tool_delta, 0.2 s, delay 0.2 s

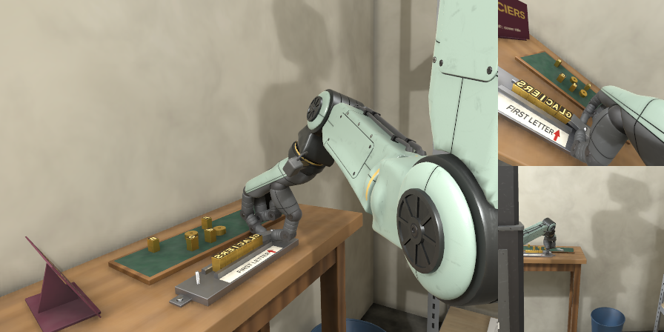R 23 271 677, -1 100 7, -74 -6 67, 4, tips 23 39 128, 24 70 131, 8 54 76, -13 52 68. Base. Camera 285, -1 19 98, 100 6 0

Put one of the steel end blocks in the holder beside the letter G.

R500500504500500500504t500496500i499503500m500500500r500500500 B500500500
